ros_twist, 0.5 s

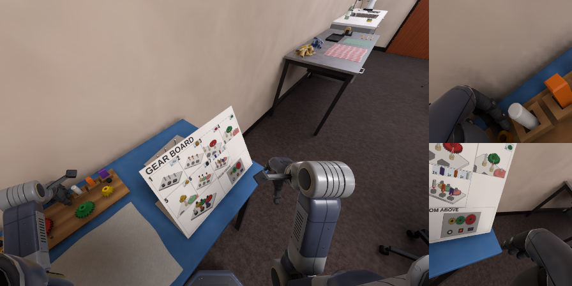R 387 -182 1010, 0 0 -100, 100 0 0, 96, tips 15 -12 123, 21 106 124, 4 106 125, -13 107 122, -28 104 102. L 398 576 865, 0 0 -100, -67 -74 0, 18, tips 15 -28 125, 24 -62 126, 6 -61 125, -10 -40 66, -22 -39 60. Base. Head 0 46. Camera 112 1 1477, 70 0 -72, 0 -100 0

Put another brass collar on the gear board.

right_twist: {linear: {x: 0.000, y: 0.000, z: 0.000}, angular: {x: 0.00, y: 0.00, z: 0.00}}
right_gripper: {position: 0.096}
right_thumb: {thumb_x: 0.000, thumb_y: 0.000, thumb_z: 0.000}
right_index: {index_x: 0.000, index_y: 0.000, index_z: 0.000}
right_middle: {middle_x: 0.000, middle_y: 0.000, middle_z: 0.000}
right_ring: {ring_x: 0.000, ring_y: 0.000, ring_z: 0.000}
right_little: {little_x: 0.000, little_y: 0.000, little_z: 0.000}
left_twist: {linear: {x: 0.000, y: 0.000, z: 0.000}, angular: {x: 0.00, y: 0.00, z: 0.00}}
left_gripper: {position: 0.000}
left_thumb: {thumb_x: 0.000, thumb_y: -0.012, thumb_z: -0.003}
left_index: {index_x: 0.000, index_y: 0.008, index_z: -0.001}
left_middle: {middle_x: 0.000, middle_y: 0.008, middle_z: -0.002}
left_ring: {ring_x: 0.000, ring_y: 0.000, ring_z: 0.000}
left_little: {little_x: 0.000, little_y: 0.000, little_z: 0.000}
cmd_vel: {linear: {x: 0.000, y: 0.000}, angular: {z: 0.000}}
head: {pan: 0.00, tilt: 0.00}
